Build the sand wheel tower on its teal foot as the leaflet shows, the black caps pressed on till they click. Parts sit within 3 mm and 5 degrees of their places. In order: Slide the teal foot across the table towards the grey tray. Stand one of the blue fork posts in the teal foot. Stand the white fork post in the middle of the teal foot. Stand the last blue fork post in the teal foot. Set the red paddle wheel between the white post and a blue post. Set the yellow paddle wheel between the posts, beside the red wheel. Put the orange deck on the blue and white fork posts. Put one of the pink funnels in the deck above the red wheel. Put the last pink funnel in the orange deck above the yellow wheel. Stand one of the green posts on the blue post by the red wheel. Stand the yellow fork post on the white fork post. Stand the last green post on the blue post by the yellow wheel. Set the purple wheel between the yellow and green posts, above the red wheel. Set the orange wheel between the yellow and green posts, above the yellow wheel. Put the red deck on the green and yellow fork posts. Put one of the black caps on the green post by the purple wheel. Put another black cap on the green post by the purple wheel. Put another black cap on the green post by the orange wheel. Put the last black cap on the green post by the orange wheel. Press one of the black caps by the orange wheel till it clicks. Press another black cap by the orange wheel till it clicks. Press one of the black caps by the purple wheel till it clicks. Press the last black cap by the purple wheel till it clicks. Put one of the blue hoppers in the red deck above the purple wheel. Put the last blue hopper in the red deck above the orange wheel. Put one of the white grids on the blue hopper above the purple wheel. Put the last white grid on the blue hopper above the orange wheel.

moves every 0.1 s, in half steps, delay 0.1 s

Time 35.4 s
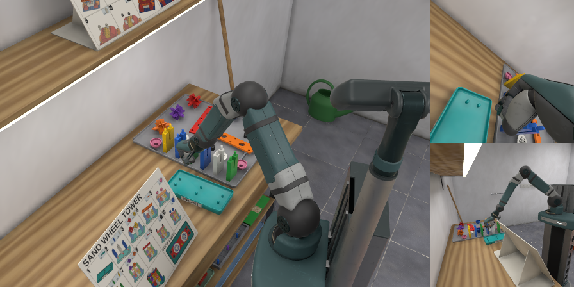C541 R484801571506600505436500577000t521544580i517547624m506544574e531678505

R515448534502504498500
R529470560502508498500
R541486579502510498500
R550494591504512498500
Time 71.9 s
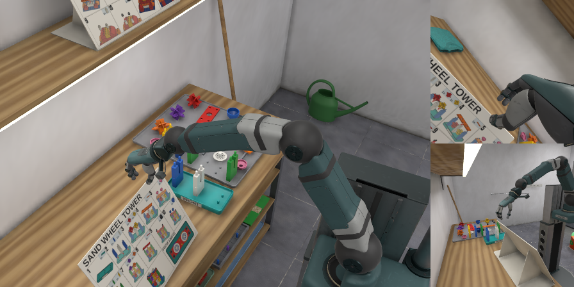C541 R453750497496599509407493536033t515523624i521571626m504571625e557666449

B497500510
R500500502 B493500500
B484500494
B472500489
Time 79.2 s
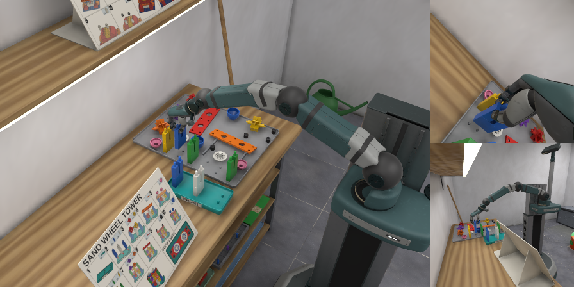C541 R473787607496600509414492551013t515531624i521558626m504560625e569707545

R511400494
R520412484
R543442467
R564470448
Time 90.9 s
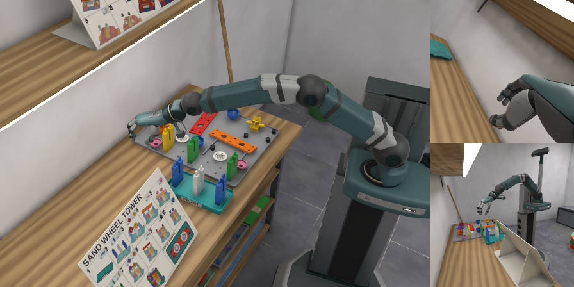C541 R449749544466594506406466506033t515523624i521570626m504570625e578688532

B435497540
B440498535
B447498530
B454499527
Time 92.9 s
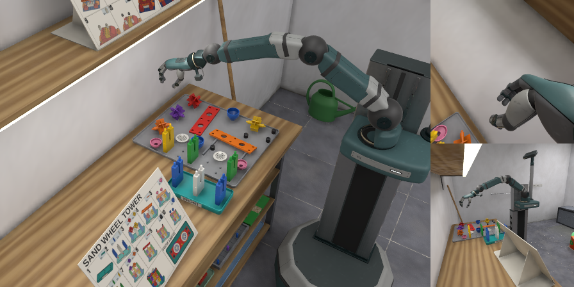C541 R466749635469594514410466529033t515523624i521570626m504570625e590688592

R502498499500500500500 B500499427
B499499434
B499499442
R500500500 B500499451
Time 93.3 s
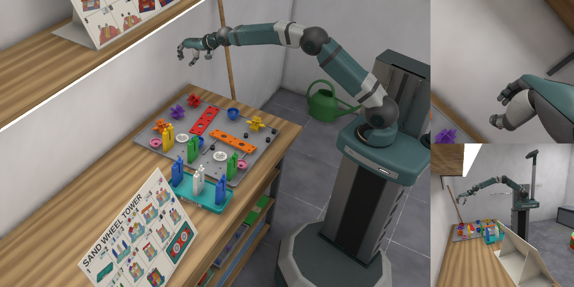C541 R481749675472594520418466547033t515523624i521570626m504570625e593688607

B500499461
R499500498 B500499473
R500500497 B500499486
R500500497
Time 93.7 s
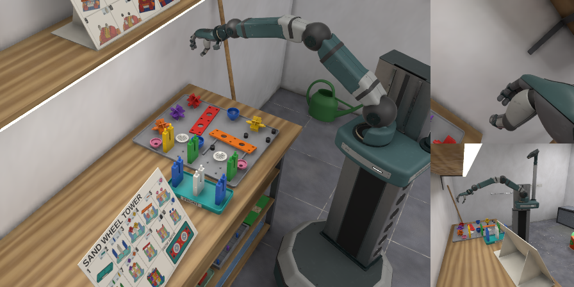C541 R492749693474594522424466555033t515523624i521570626m504570625e597688616

R498500497
hold
hold
R500518500500500500500t500495500i500506500m500506500 B500500500
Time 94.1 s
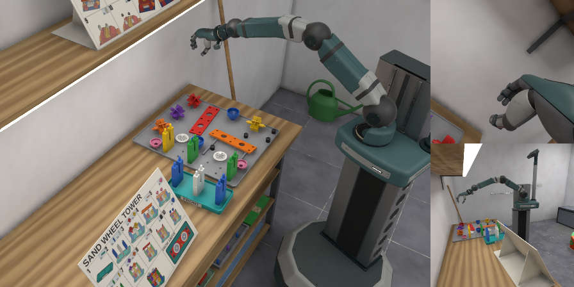C541 R491749693474594522424466555033t515523624i521570626m504570625e597688616

R497542500t500483500i500517500m500517500
R494568502t500482500i500518500m500517500
R492586503m500513500
R494596502m500505500
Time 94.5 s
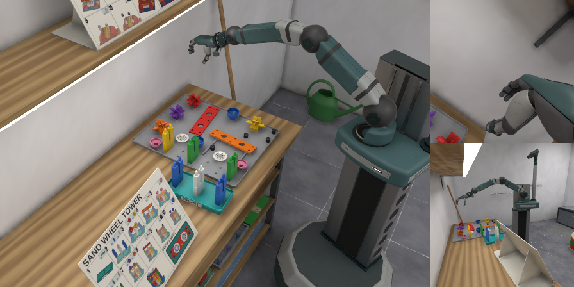C541 R490762694474594522424466555067t515506625i521588626m504587626e594693618

R494600502
R494602502
R494602502
R494600502
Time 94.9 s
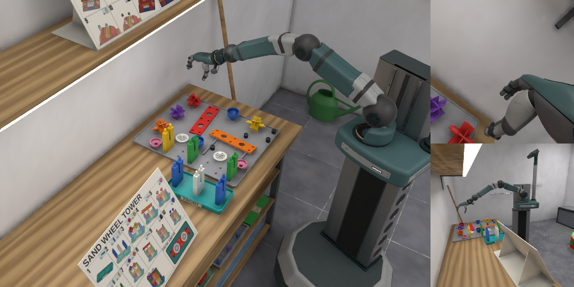C541 R489781694474594522424466555070t515504624i521589626m504589626e591702621

R495596504
R497588502
R497578502501500502500
R497558500
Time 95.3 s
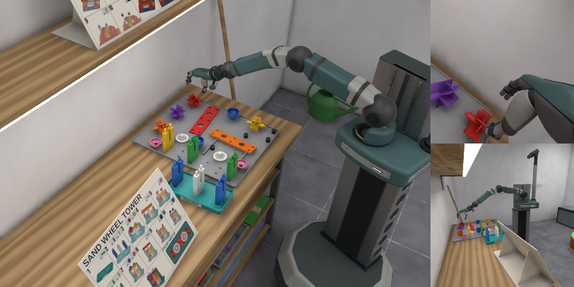C541 R488800695474594522424466555070t515504624i521589626m504589626e587715623

R499540498
R500520500
R502510499
R500502500
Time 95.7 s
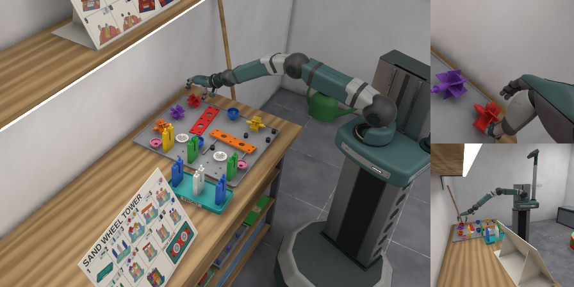C541 R488808695474594522424466555070t515504624i521589626m504589626e586723624

hold
hold
R502512503502500499500
R504524505
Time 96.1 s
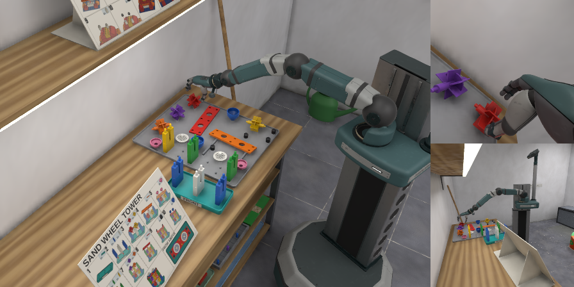C541 R488809695474594523424466555070t515504624i521589626m504589626e586724624

R502534503
R500534503
R494530505
R491524507
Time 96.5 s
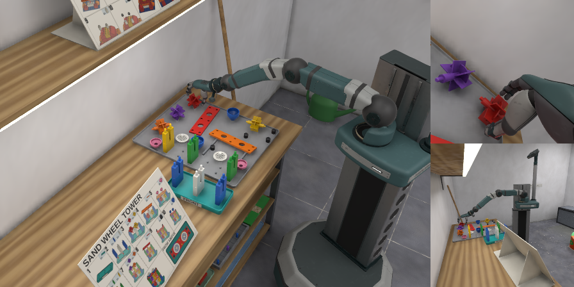C541 R488815696474594523424466555070t515504624i521589626m504589626e586729625

R492516503
hold
R500498500
hold
hold
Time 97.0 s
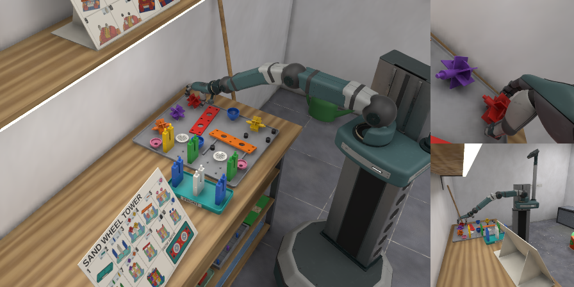C541 R487818696474594523424466555070t515504624i521589626m504589626e586735625

hold
Rt500505500i500497500m500495500
hold
Rt500505500m500495500
Rt500504500i500497500m500495500
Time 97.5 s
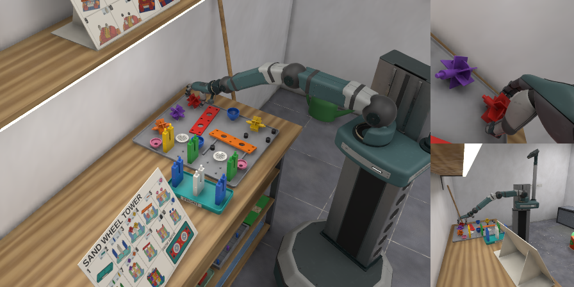C541 R487818696474594523424466555062t515508624i521587626m504584626e586735625

Rt500504500i500497500m500495500
Rt500504500i500497500m500495500
Rt500504500i500496500m500495500
Rt500504500i500496500m500494500
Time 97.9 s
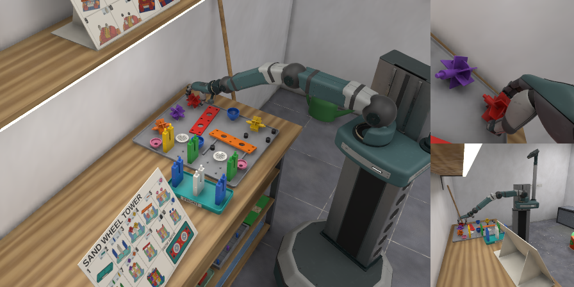C541 R487818696474594523424466555054t515512624i521584626m504579626e586735625

Rt500504500i500496500m500494500
Rt500504500i500495500m500494500
Rt500499500i500500499m500494500
Rm500494500
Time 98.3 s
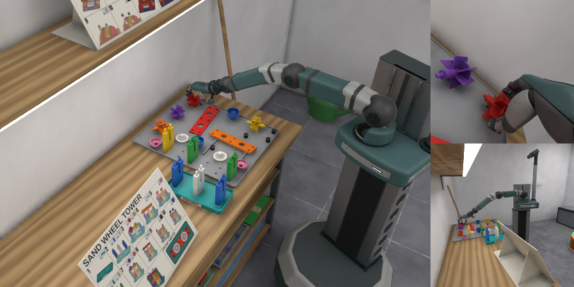C541 R487818696474594523424466555046t515514625i521579626m504571626e586735625

Rt500507499i500496499m500499499
Rt501516498i500491500m500498499
Rt501522496i499487499m500497498
Rt501518497m500495498
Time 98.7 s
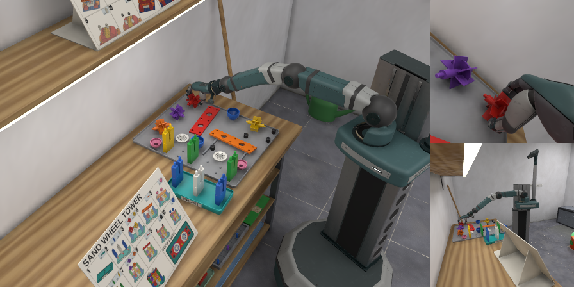C541 R487818696474594523424466555043t515517624i521577625m504571625e586735625

R502488499t501519497i499488498m500493498
R502466499i500488498
R500442500
R500428500
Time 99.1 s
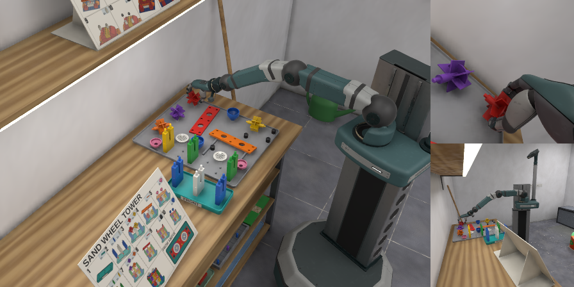C541 R487813696474594523424466555040t515517624i521576625m504569625e586731625

R500414500
R499400498
R499392498
R499394496500498497500
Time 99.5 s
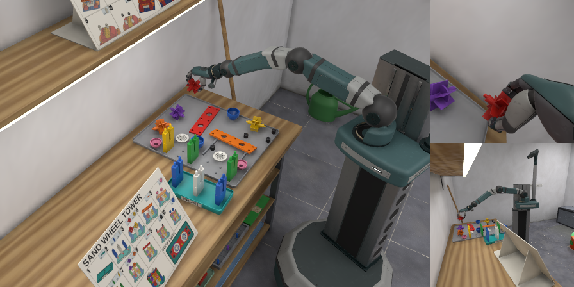C541 R487791696474594523424465555040t515517624i521575625m504569625e588713623

R492410481499496496500
R478430456499490493500
R466456430501486492500
R460474412501482489500
